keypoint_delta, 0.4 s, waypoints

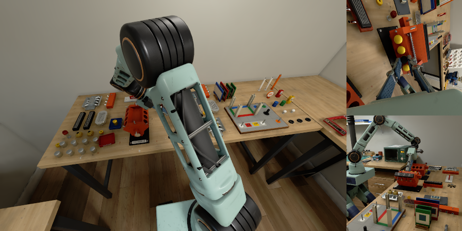R -6 466 488, 70 71 10, 70 -71 11, 22. Base. Camera 1392, 0 71 70, 100 0 0

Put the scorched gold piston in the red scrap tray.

R397422478477512497470534496 B500500500
